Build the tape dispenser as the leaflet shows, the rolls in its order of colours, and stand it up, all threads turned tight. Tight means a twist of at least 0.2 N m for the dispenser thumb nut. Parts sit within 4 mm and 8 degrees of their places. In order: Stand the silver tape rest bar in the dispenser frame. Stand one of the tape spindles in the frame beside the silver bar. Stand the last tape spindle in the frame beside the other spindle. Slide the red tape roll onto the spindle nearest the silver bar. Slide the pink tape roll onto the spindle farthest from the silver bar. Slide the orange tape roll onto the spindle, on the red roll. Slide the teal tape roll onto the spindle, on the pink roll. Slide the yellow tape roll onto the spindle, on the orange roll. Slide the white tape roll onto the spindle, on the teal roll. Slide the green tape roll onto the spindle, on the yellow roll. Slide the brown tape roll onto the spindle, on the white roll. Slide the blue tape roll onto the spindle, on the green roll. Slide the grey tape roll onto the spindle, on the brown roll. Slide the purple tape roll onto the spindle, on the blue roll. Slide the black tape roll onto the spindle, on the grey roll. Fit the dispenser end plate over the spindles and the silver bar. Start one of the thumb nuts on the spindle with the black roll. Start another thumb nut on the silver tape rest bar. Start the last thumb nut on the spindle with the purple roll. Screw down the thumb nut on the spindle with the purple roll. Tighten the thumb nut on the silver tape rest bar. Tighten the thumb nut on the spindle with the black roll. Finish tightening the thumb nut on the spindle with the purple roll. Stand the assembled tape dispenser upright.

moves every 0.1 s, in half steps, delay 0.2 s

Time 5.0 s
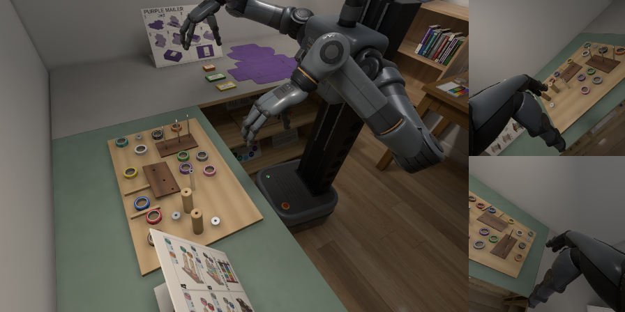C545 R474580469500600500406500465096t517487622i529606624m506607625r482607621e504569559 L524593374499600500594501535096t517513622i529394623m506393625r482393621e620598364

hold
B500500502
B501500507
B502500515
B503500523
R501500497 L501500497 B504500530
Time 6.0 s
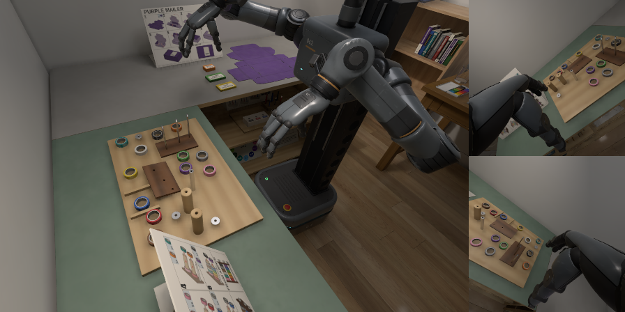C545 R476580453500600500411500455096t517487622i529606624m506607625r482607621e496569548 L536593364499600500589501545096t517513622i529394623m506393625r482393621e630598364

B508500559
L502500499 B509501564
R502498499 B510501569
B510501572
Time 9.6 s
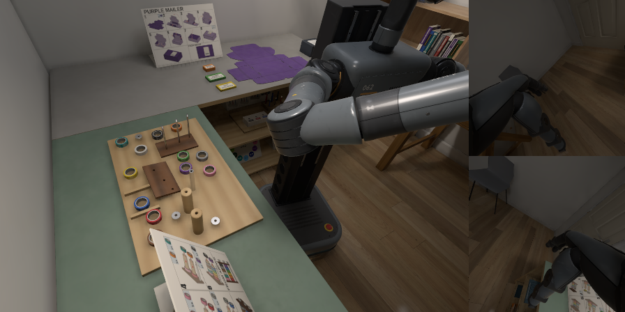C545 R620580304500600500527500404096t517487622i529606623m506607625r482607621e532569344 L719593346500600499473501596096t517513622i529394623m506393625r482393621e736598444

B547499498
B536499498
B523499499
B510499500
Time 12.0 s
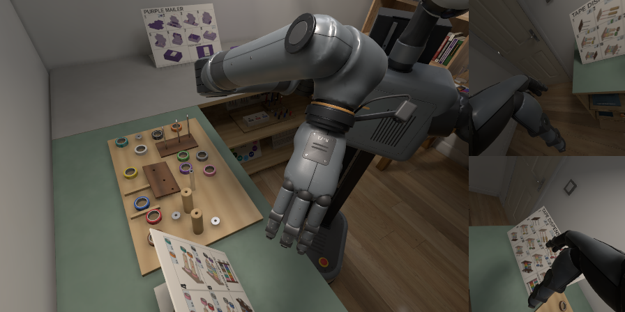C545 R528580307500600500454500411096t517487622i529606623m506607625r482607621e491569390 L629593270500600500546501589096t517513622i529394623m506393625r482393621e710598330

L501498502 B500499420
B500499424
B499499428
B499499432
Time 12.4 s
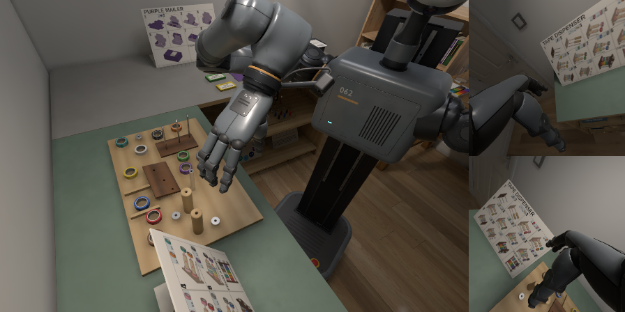C545 R503580332500600500434500425096t517487622i529606623m506607625r482607621e487569421 L592593271500600500566501575096t517513622i529394623m506393625r482393621e685598309

B499499436
B499499442
R502500499 L502500499 B499499447
B500499453
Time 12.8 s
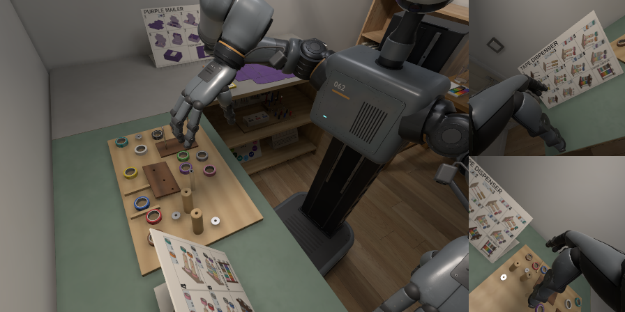C545 R488580356500600500420500440096t517487622i529606623m506607625r482607621e491569448 L563593279500600500580501560096t517513622i529394623m506393625r482393621e660598297

B500499461
B499499468
L502500499 B499499475
R504498498 B499499481
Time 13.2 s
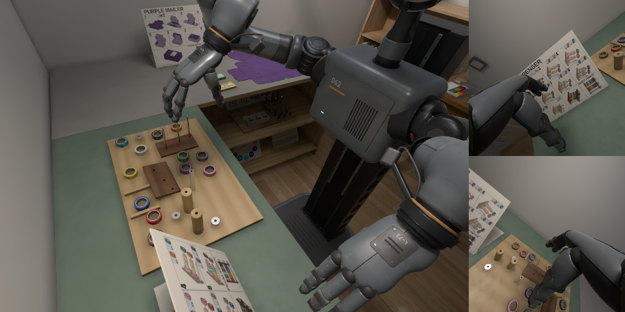C545 R481580373500600500413500452096t517487622i529606623m506607625r482607621e496569465 L544594287500600500587500549096t517513622i529394623m506393625r482393621e642598291

R501498497 L504500498 B499499490
hold
R501500497 L502500499
hold
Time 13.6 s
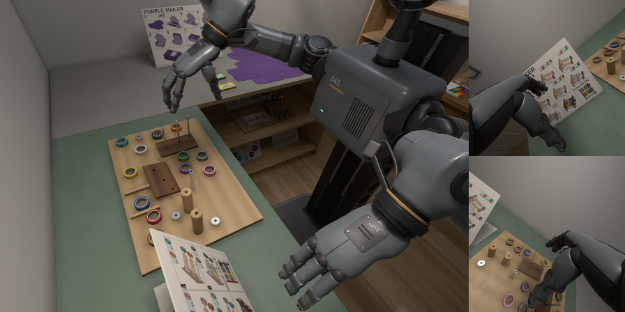C545 R479580380500600500410500456096t517487622i529606623m506607625r482607621e499568472 L539593290500600500589501545096t517513622i529394623m506393625r482393621e635598290

hold
hold
B500500500
Rr500497501
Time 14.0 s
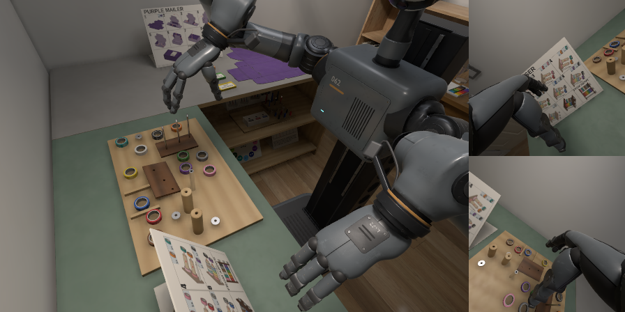C545 R479580379500600500410500456096t517487622i529606623m506607625r482607621e499568472 L539594290499600500589501545096t517513622i529394623m506393625r482393621e635598290

Rr502477499
Rr505443481
Rr505440456
Rr502461451
hold
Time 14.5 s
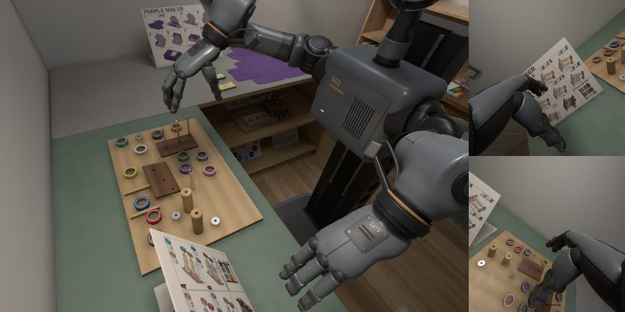C545 R479580379500600500410500456096t517487622i529606623m506607625r485579619e499568472 L539594290499600500589501545096t517513622i529394623m506393625r482393621e635598290

hold
Rr500500494
hold
R504502498499500498500
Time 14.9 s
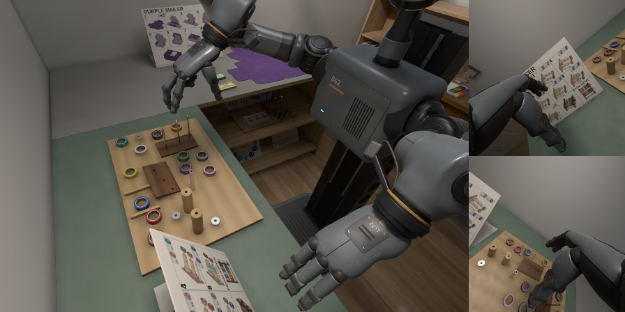C545 R479580379500600500410500456096t517487622i529606623m506607625r487540571e499568472 L539594290499600500589501545096t517513622i529394623m506393625r482393621e635598290

R507504492495500494500
R515508486490500489500
R521512479487500482500e499508503
R529516472482500478500e500508504
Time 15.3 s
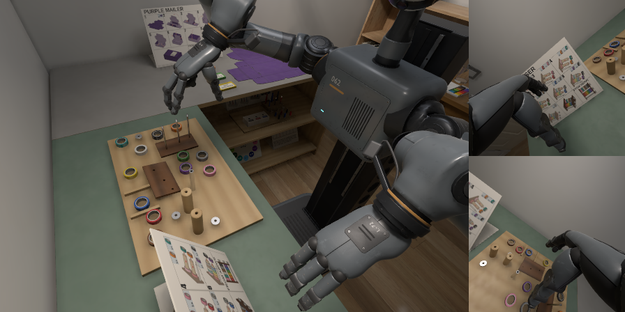C545 R480580378502600499410501456096t517487622i529606623m506607625r487540567e499569471 L539593290499600500589501545096t517513622i529394623m506393625r482393621e635598290

R536516469477502471500e500512504
R543514465473502464500e499520503
R549508460472504456500e498524501
R555502457469508446500e498528501
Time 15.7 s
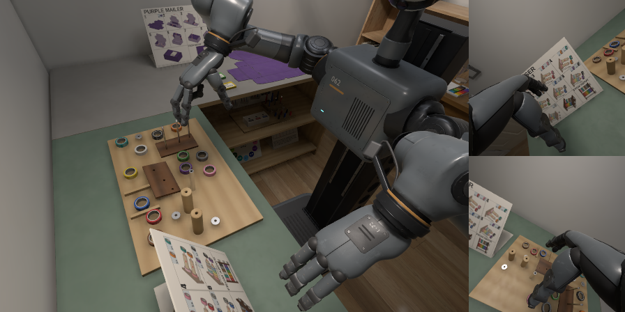C545 R487583372519597485411510455096t517487622i529606623m506607625r487540567e499571472 L539594290499600500589501545096t517513622i529394623m506393625r482393621e635598290

R557494456465512439500e500528504
R555484457465516430500e499530507
R551472459465520421500e502536508
R539460463467524411500e502540504
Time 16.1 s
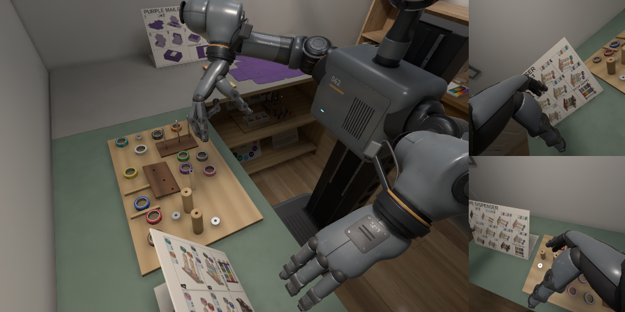C545 R500583362551577462417533455096t517487622i529606623m506607625r487540567e499577472 L539593290499600500589501545096t517513622i529394623m506393625r482393621e635598290

R525448465471528401500e504540507
R507440470476532393500e504534509
R497440475486532386500e504526509
R492446479498530383500e504512513
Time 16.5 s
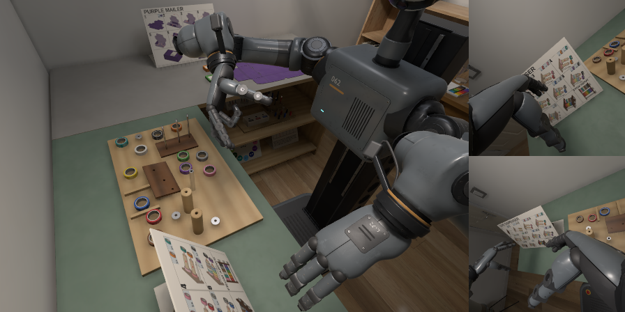C545 R510573352575521437443570456096t517487622i529606623m506607625r487540567e499584473 L539594290499600500589501545096t517513622i529394623m506393625r482393621e635598290

R487456482508528382500e503502510
R479468484517526380500e503498510
R468484485520524374500e503490514
R457500486525524370500e503490514
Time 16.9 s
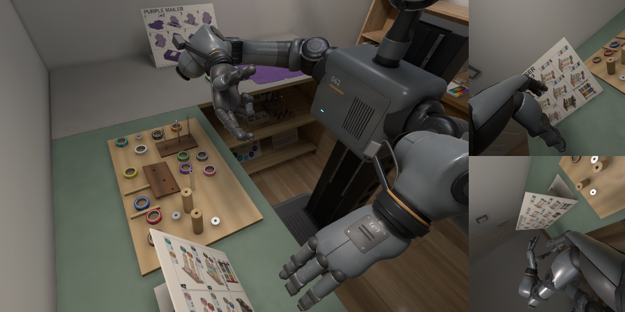C545 R507559347548462421507592461096t517487622i529606623m506607625r487540567e500587475 L539593290499600500589501545096t517513622i529394623m506393625r482393621e635598290

R445512485527524366500e502496508
R441508485525524370500e502486508
R442488486517524385500e501472506
R444466490510526403500e499460503
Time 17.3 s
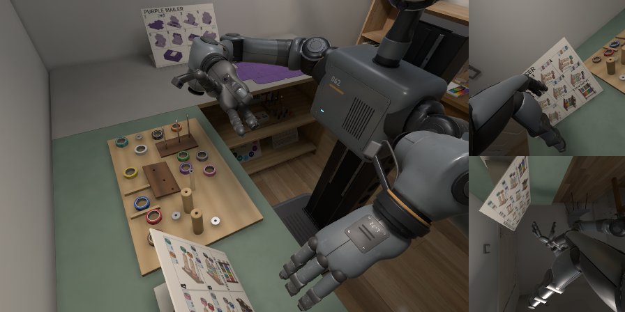C545 R496558343488460409578553466096t517487622i529606623m506607625r487540567e500585478 L539593290499600500589501545096t517513622i529394623m506393625r482393621e635598290

R445462492508528413500e501452502
R449472496509528420500e503450501
R453482501512528425500
R462480503513528436500
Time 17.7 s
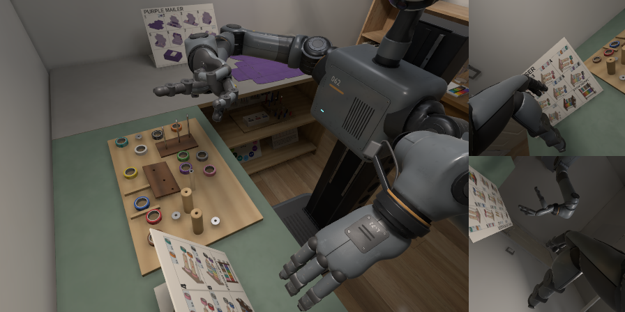C545 R482554340451494413587488452096t517487622i529606623m506607625r487540567e500577478 L539593290499600500589501545096t517513622i529394623m506393625r482393621e635598290

R472474507514528448500e507448496
R485468510515526459500e510448497
R499470512517522467500e512448496
R508474516520518472500e513450498
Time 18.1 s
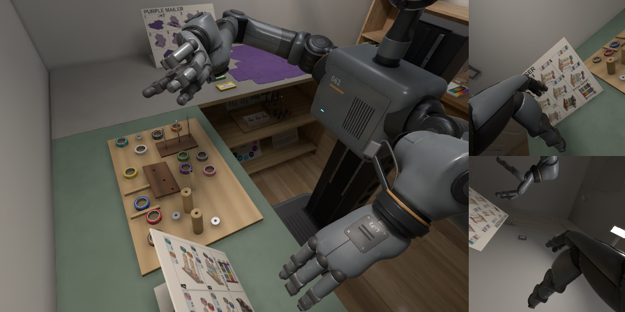C545 R472551341440531426559455433096t517487622i529606623m506607625r487540567e501566478 L539594290499600500589501545096t517513622i529394623m506393625r482393621e635598290

R512498519523514471500e513456498
R503544523530514465500e512466501
R487596529535516458500e507482501
R479632535537516453500e502494499
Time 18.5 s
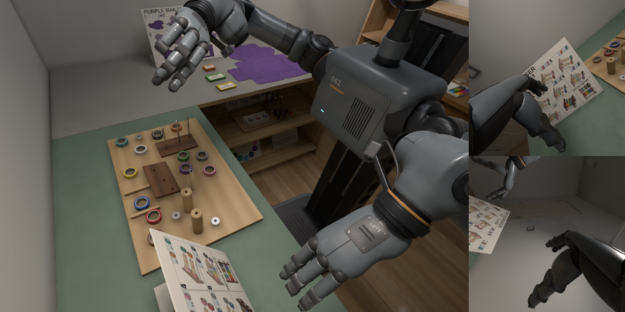C545 R473548345441556442537454419096t517487622i529606623m506607625r487540567e504555478 L539593290499600500589501545096t517513622i529394623m506393625r482393621e635598290

R481642543539514452500e499502503
R491632549535514454500e499504503
R502614548531514458500e501502502
R510598547529510463500e500502500
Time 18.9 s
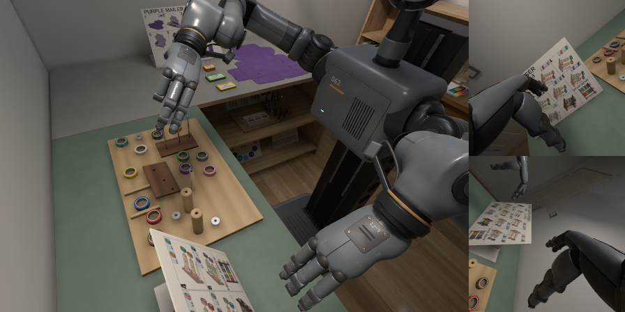C545 R470575353460586467514470406096t517487622i529606623m506607625r487540567e505553478 L539593290499600500589501545096t517513622i529394623m506393625r482393621e635598290

R512580543524508468500e499500498
R513566536520508472500
R513552531518506478500e499500498
R512538525513504482500e499500498
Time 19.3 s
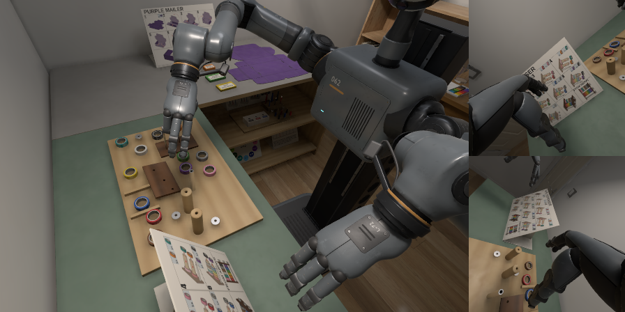C545 R472598364485598489499489401096t517487622i529606623m506607625r487540567e505554479 L539593290499600500589501545096t517513622i529394623m506393625r482393621e635598290

R510524515507502488500
R504514509505502493500
R502504504
hold
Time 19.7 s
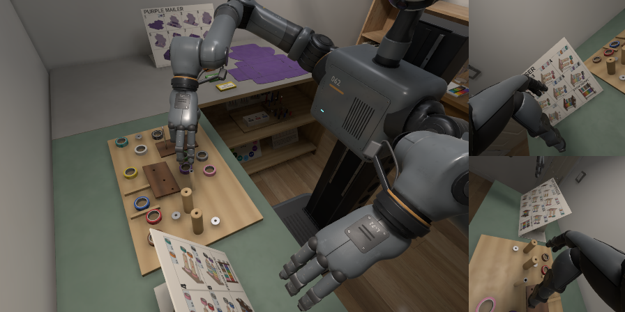C545 R476607370499600499495499400096t517487622i529606623m506607625r487540567e505555479 L539593290499600500589501545096t517513622i529394623m506393625r482393621e635598290

hold
R498514501t500503501i500498501m500497500
R496534502t500508502i499492501m500492500
R494560501t500512502i499489501m500488500e494514496
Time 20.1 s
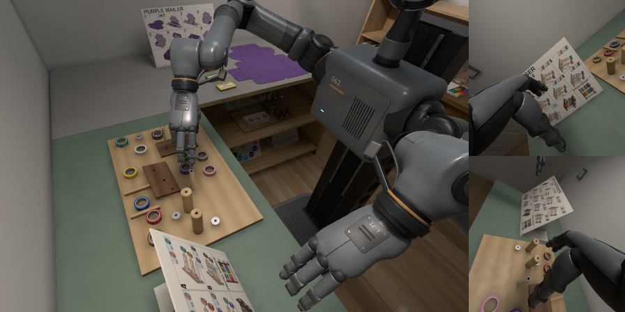C545 R476608371500600500494500400096t517487622i529606623m506607625r487540567e505555479 L539594290499600500589501545096t517513622i529394623m506393625r482393621e635598290

R494576501501500502500t500511501i499488500m500488500e493518495
R495568503t500511500i499489500m500488500e494520496
R495550503t500509499i499488500m500488500e495516498
R496528502t500510500i499488500m500488500
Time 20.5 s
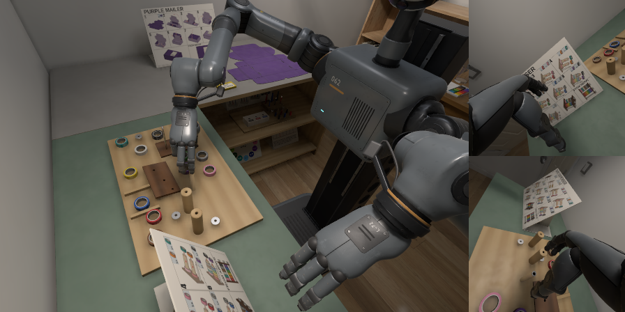C545 R475622371500600501495501400077t517500624i528593625m506594625r487540567e504558479 L539594290499600500589501545096t517513622i529394623m506393625r482393621e635598290

R501516502t500512500i499488500m500488500
R501508502t500512500i499490500m500489500
Rt500510500i500495500m500495500
Rt500502500i500497500m500496500
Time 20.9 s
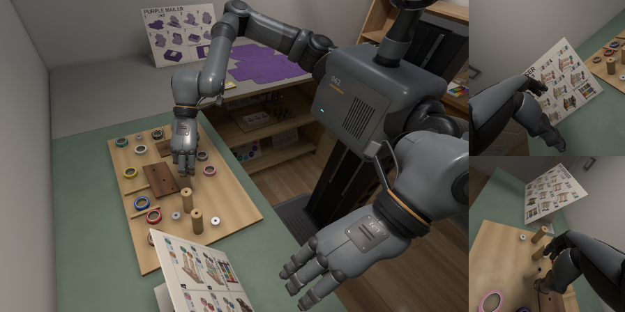C545 R474628371499600501495501400049t517513624i526578625m506579625r487540567e503560478 L539593290499600500589501545096t517513622i529394623m506393625r482393621e635598290

Rt500502500
R500502500i500497500r500500499
R501522502m500498500
R500542504498500501500t500505500i499495500m500495500
R499542503i500495500m500495500
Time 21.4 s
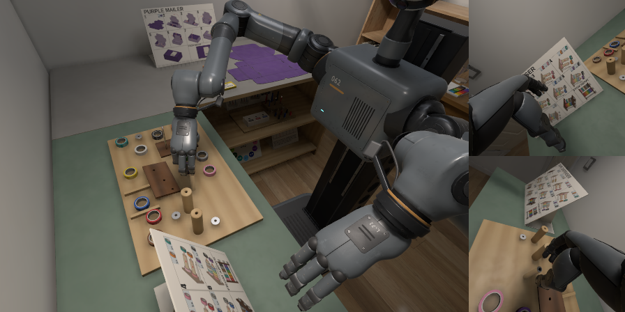C545 R474628371499600501495500400038t517519624i526573625m506573625r487540567e503561478 L539594290499600500589501545096t517513622i529394623m506393625r482393621e635598290

R499534503t500505500i499495500m500495500
R500518500t500505500i499494500m500495500
Rt500505500i499494500m500495500
Rt500505500i499494500m500495500
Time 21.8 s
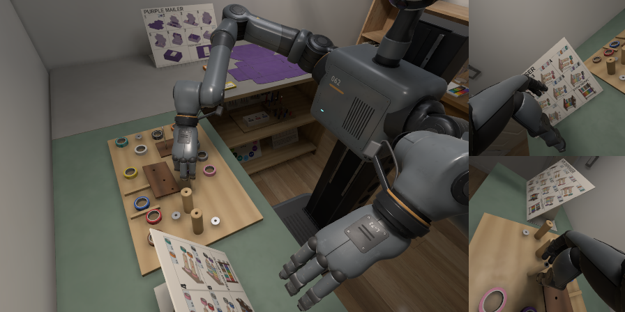C545 R474636372499600500495500400028t517523624i525567625m506568625r487540566e502564478 L539593290499600500589501545096t517513622i529394623m506393625r482393621e635598290

R500500500t500505500i499494500m500495500
Rt500505500i499494500m500495500
Rt499505500i499494500m500495500
Rt499505500i499494500m500495500
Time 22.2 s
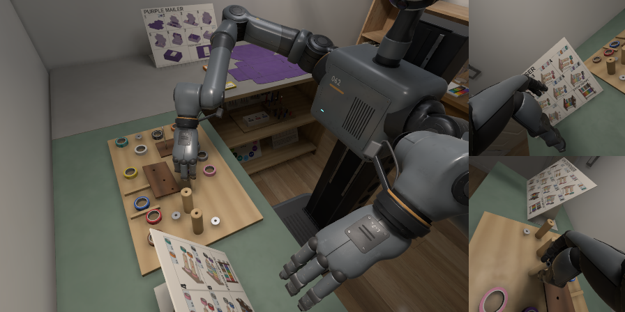C545 R474637372499600500495500400015t517529624i525560625m506562625r487540566e502564478 L539593290499600500589501545096t517513622i529394623m506393625r482393621e635598290

R500496500t500506500i500495500m500495500
R501474502t501504499i500497499m500499499
R500448504t501508497i500496498m500497498r500500499
R497424521t501512495i500495497m500495496r500500497e516468523
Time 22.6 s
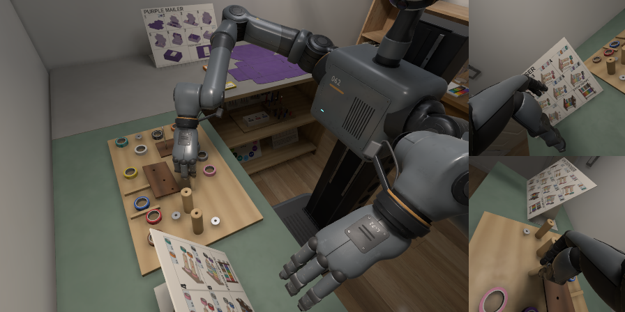C545 R474637372499600500495500400006t516533624i524554626m506557625r487540566e502564478 L539594290499600500589501545096t517513622i529394623m506393625r482393621e635598290

R494412546t501509497i500496498m500496498e526466543
R488422575m500495498r500500497e535474561
R482438598t501509498r500500497e542482571
R481446610t501510497i500496499m500493497e546488571
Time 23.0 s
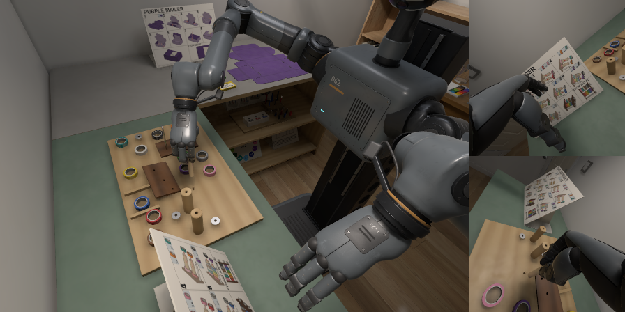C545 R473622377499600500494499400004t517535623i524553624m506558624r487540564e505559484 L539594290499600500589501545096t517513622i529394623m506393625r482393621e635598290

R478450614r500500497e553490570
R478454614r500500497
R478458614i500496498
R479466615r500501498
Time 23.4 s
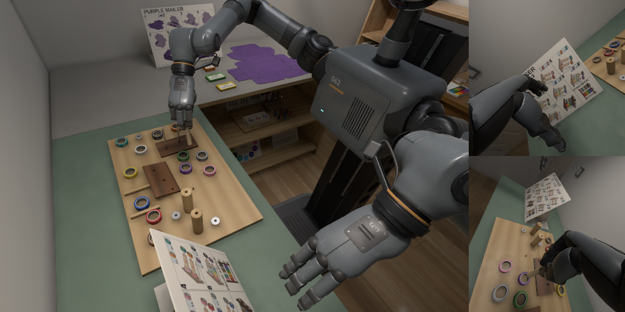C545 R469609400498600499494499400003t517536623i524552624m506558625r487540561e516556500 L539593290499600500589501545096t517513622i529394623m506393625r482393621e635598290

R480474613501502497500
R482488594
R486500567t500509497i500497499r500501499
R493510535t500507498i500498500
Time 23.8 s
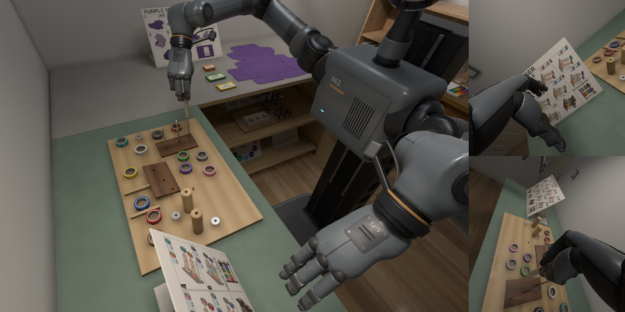C545 R465602425499600499494499400002t517536623i524552624m506558625r487541558e528555511 L539593290499600500589501545096t517513622i529394623m506393625r482393621e635598290

R497512513t500506498i500499500m500494497r500501499
Rr500501499
R500502500
hold
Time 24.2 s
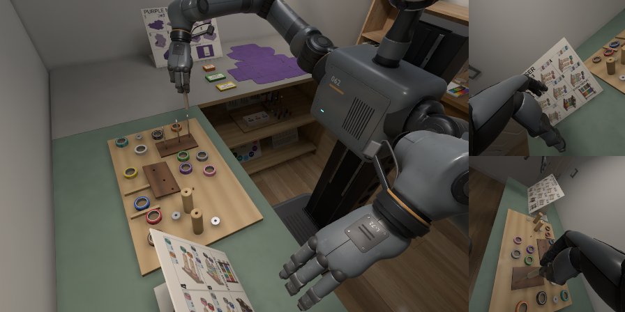C545 R463603434499600500493499400003t517536623i524552624m506558625r487542557e531555513 L539594290499600500589501545096t517513622i529394623m506393625r482393621e635598290

hold
R501508497499500503500
R502518495498500505500
R503520496498500505500
